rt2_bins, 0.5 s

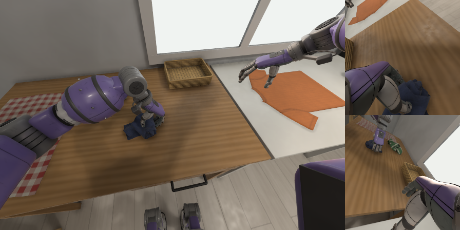R 549 -410 932, 0 0 -100, 51 86 0, 90, tips 15 -6 124, 21 100 125, 4 99 125, -12 100 121. L 445 61 826, -12 40 -91, -23 88 42, 44, tips 15 -16 124, 21 -75 126, 4 -75 126, -13 -76 122. Base. Head -6 54. Camera 172 -8 1259, 59 -6 -81, -10 -99 0

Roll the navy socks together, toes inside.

0 128 128 128 128 128 128 14 128 128 128 128 128 128 128 128 128 128 128 128 127 133 126 128 128 128 187 128 124 128 128 135 128 128 135 128 128 133 128 128 128 128 128 128
